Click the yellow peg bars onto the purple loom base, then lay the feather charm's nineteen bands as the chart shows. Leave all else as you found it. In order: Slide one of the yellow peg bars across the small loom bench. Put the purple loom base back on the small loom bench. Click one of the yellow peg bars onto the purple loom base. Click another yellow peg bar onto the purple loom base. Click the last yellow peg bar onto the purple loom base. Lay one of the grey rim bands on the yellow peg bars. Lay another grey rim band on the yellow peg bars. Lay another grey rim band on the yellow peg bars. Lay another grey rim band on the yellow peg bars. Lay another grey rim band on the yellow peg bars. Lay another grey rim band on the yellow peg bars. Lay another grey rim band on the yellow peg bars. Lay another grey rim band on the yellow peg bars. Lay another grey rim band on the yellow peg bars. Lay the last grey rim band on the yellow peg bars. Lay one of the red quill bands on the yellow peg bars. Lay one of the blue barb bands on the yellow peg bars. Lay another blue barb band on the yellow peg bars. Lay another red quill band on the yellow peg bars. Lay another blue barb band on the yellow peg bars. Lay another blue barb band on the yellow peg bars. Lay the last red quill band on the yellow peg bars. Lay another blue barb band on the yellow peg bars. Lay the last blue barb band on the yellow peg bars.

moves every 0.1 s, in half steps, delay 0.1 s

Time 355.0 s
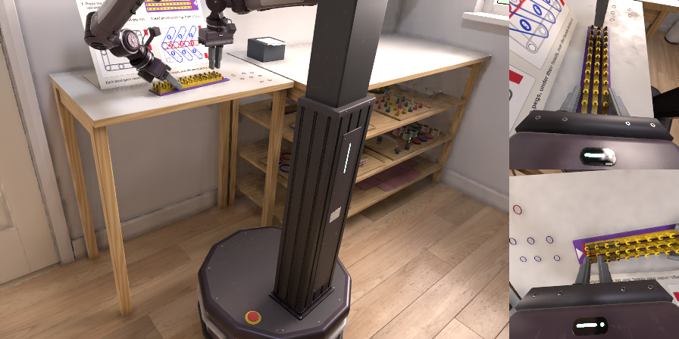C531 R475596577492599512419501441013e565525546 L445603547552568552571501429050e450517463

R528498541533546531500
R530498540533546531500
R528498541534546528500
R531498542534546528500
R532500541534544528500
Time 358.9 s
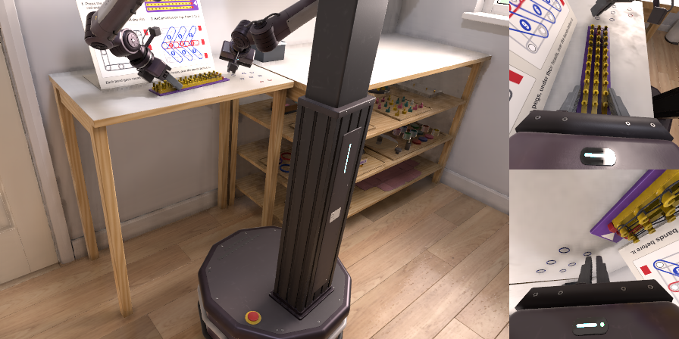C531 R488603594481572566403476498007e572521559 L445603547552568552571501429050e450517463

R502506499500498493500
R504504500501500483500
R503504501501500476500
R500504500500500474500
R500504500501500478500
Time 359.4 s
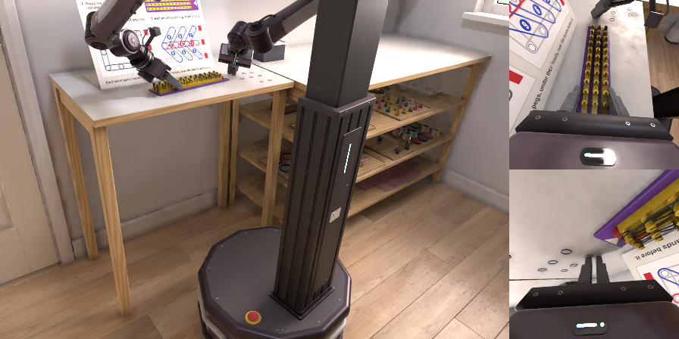C531 R488604594490574567401490497007e565522559 L445603547552568552571501429050e450517463

R500504500501500483500
hold
hold
hold
R502502499500500500497
hold
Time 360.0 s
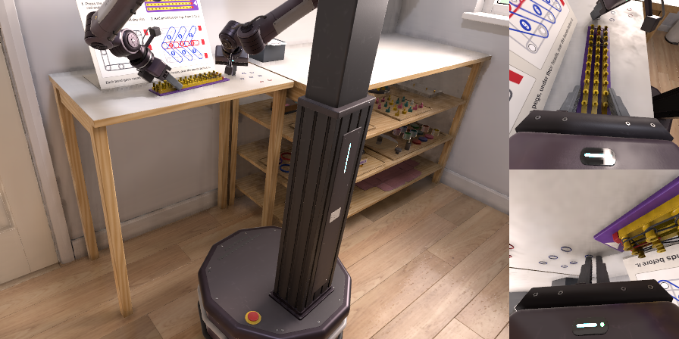C531 R488604594498574567400500497007e561522559 L445603547552568552571501429050e450517463

hold
hold
hold
hold
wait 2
R500490500
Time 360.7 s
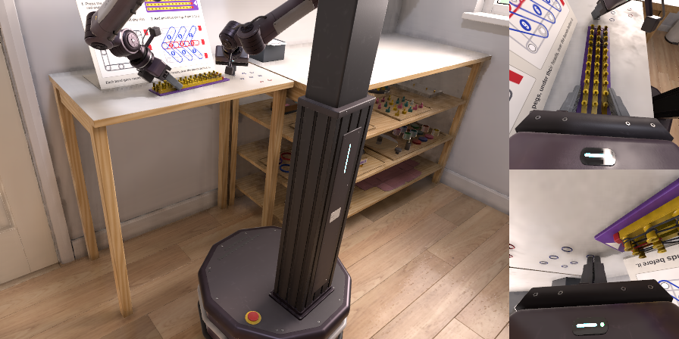C531 R488604594498574567400500497001e561522559 L445603547552568552571501429050e450517463

R499474498e508494521
R488452488498494501500
R477442474500486500500
R472450466500474500500
R470466462500460500500
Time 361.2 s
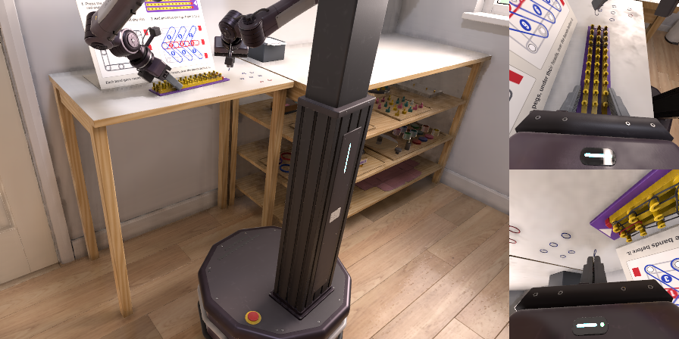C531 R485594590492574566401500489001e563520565 L445603547552568552571501429050e450517463

R471482468500450500500
R473494472500446500500
R474496474500444500500e549482526
R476498473500446500500e544478529
R479500473500458500500
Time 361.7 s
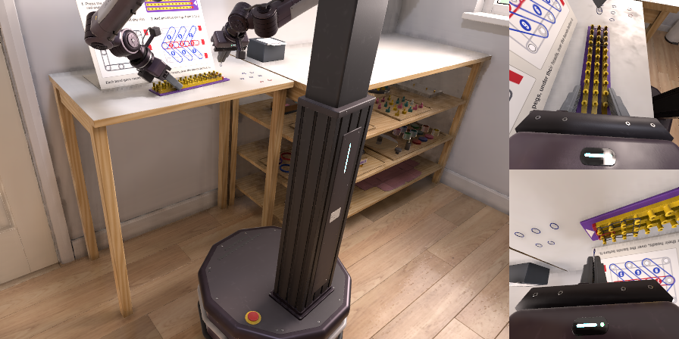C531 R477590582463574556417500444001e575516572 L445603547552568552571501429050e450517463

R481504474498470501500
R485506479498484501500
R490504487
hold
hold
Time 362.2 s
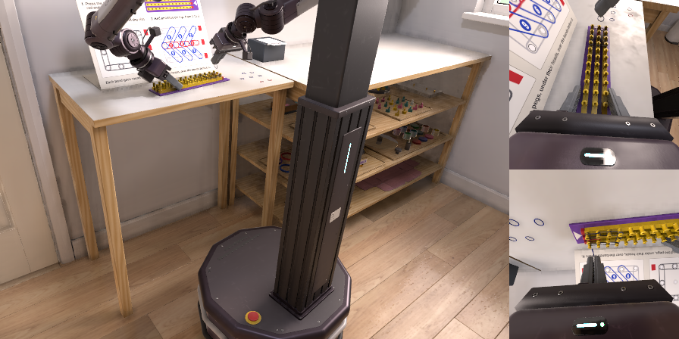C531 R473591576453575547429500430001e576515572 L445603547552568552571501429050e450517463

R500502500
hold
hold
hold
hold
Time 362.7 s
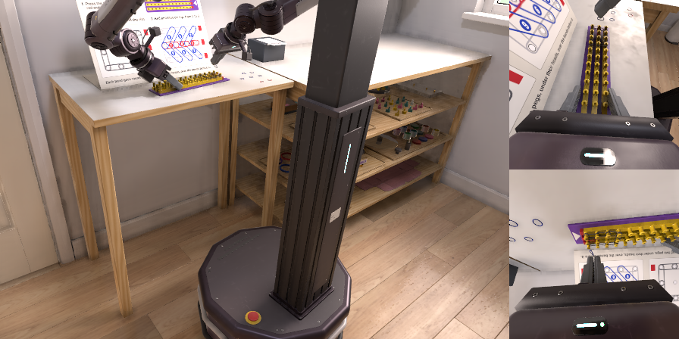C531 R473591576453575547429500430001e576515572 L445603547552568552571501429050e450517463

hold
hold
hold
hold
hold
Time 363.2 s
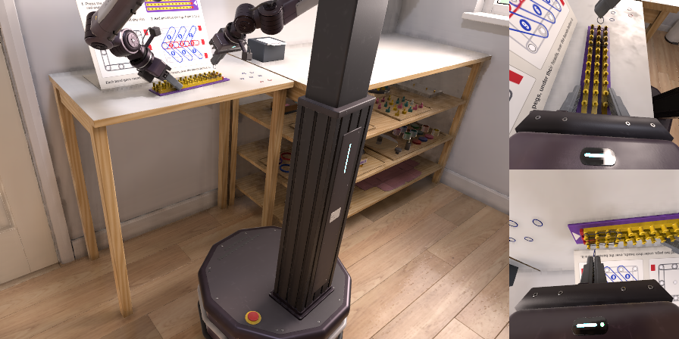C531 R473591576453575547429500430001e576515572 L445603547552568552571501429050e450517463

hold
hold
hold
hold
hold
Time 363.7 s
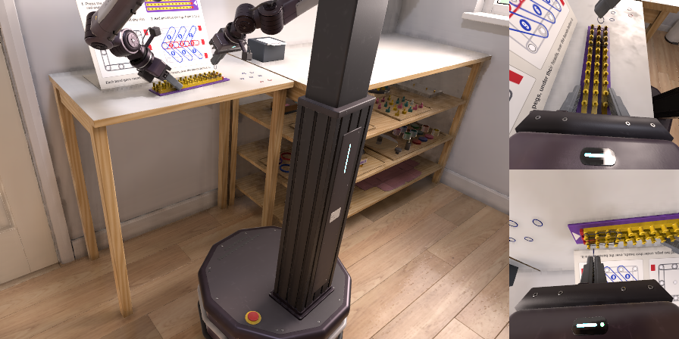C531 R473591576453575547429500430001e576515572 L445603547552568552571501429050e450517463

hold
hold
hold
R500510500
R501520502
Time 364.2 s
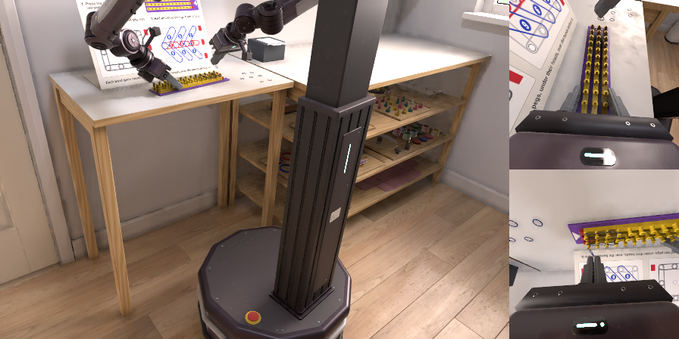C531 R473591577453574547429500430001e576515572 L445603547552568552571501429050e450517463

R502516499
hold
R500502500
R498504501
hold
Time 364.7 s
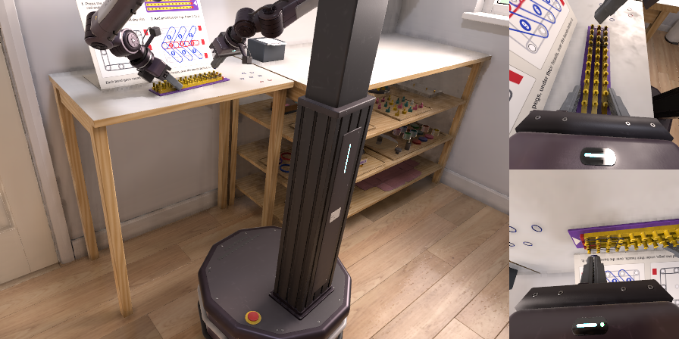C531 R474594577453575547429500430001e576516571 L445603547552568552571501429050e450517463

R499502498
R499504498
R498504497
R496504493
R492502491
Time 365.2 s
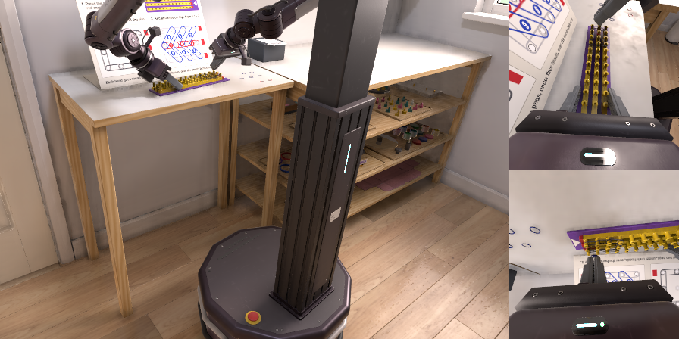C531 R473595576453575547429500430001e575516570 L445603547552568552571501429050e450517463

R489502490
R490504492
R494506494
R497508495
R494506499
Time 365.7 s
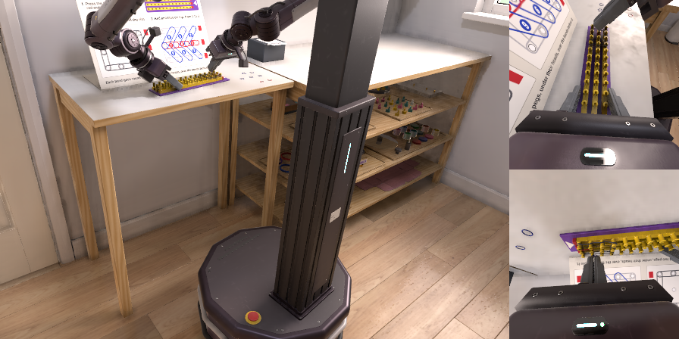C531 R471596574453575547429500430001e572518569 L445603547552568552571501429050e450517463

R493504500
R497502499
R504502495
R507500493
R504500495
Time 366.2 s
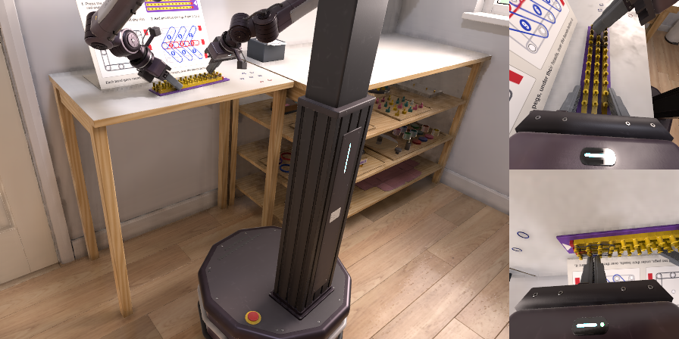C531 R470597573453575547429500430001e572518568 L445603547552568552571501429050e450517463

R496500500
R486502504
R486504508
R493504511
R500500514
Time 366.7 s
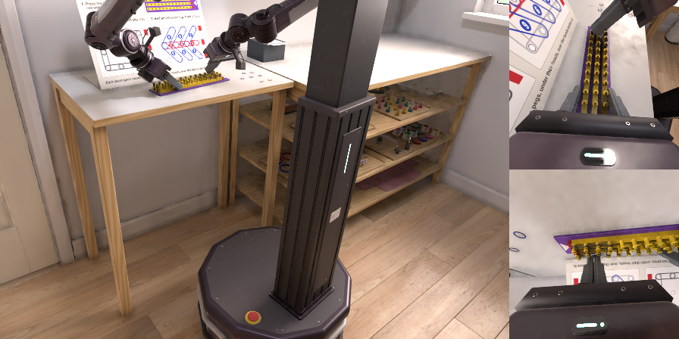C531 R469598574453575547429500430001e571518568 L445603547552568552571501429050e450517463

R505494516500502500500
R506494513500514500500e488500500
R506498510500530500500e470508486
R506500506502536499500
R508500505502536499500
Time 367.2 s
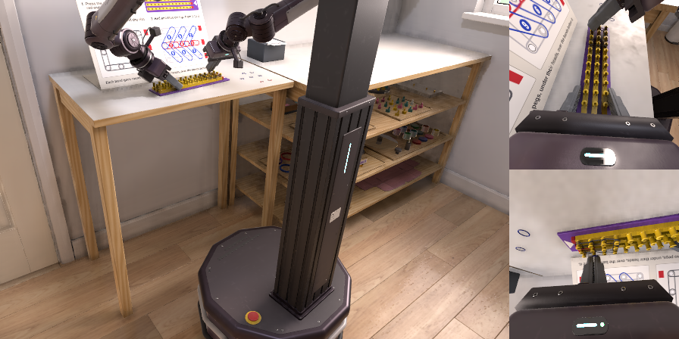C531 R470597578461575554419500441001e566519565 L445603547552568552571501429050e450517464

R509500504500536500500
R508500502500538500500
R508500502500538500500
R510500501500536500500
R510500501502536499500
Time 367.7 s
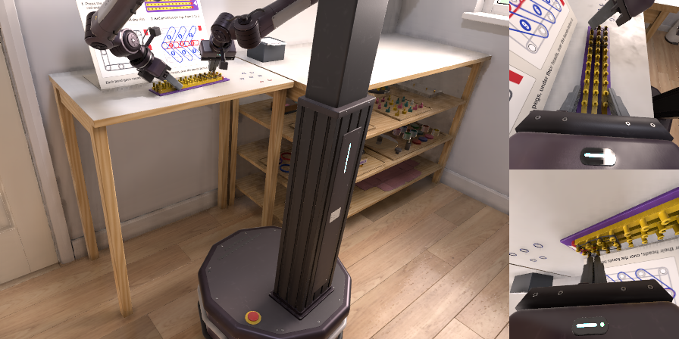C531 R472597579482575564404500473001e555522558 L445603547552568552571501429050e450517464

R510498501502538499500
R509498499500538500500e450496479
R509500499500534500500
R506498506500520500500
R504498510
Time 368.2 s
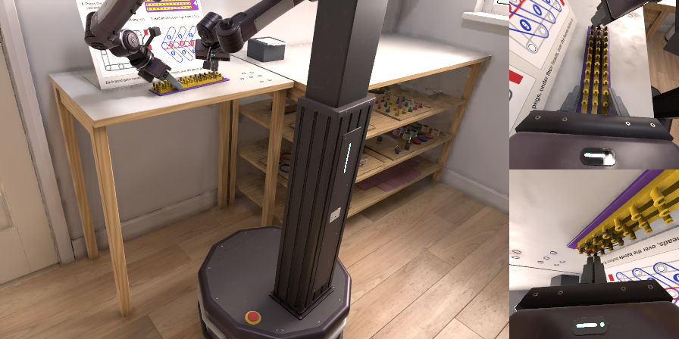C531 R474597578503574567400500505001e543521552 L445603547552568552571501429050e450517463

R504498514
R503498517
R503498520
R503500520
R504502518
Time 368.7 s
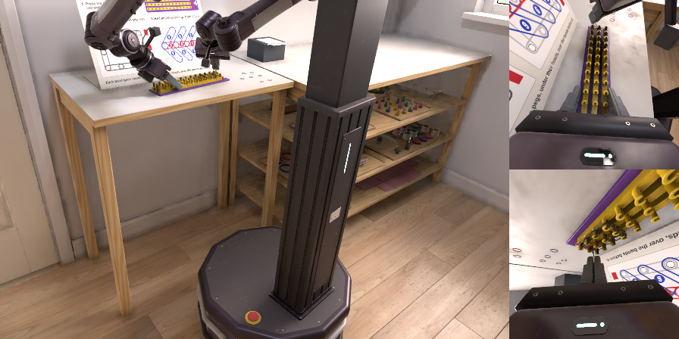C531 R475596583504574567400500506001e545521554 L445603547552568552571501429050e450517463

R505502516
R503504508
R499506498
R496504493
R493504493
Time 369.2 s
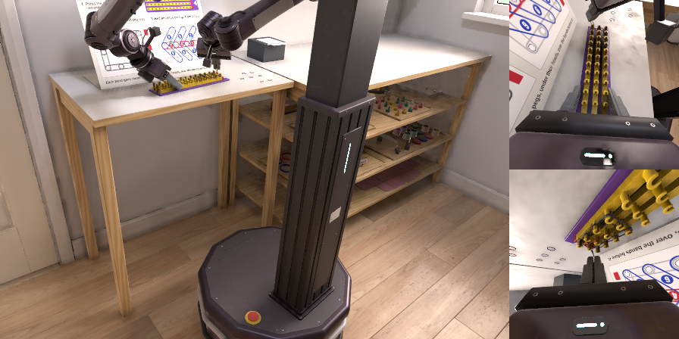C531 R476597585504574567400500506001e545521554 L445603547552568552571501429050e450517463

R492504495
R493500500
R492496503
R491496501
R488498500
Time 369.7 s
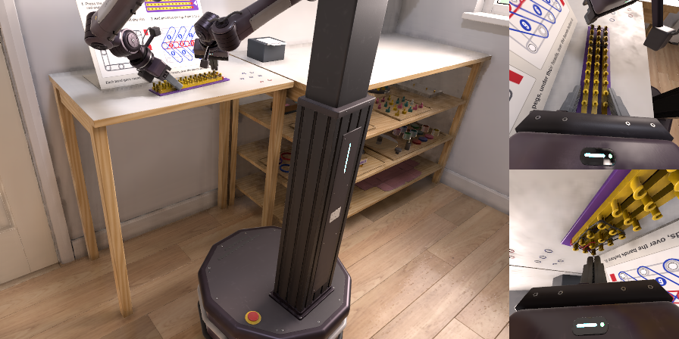C531 R473598584504574567400500506001e543521553 L445603547552568552571501429050e450517463

R487498501
R486498504
R489500505
R494506506
R499512503
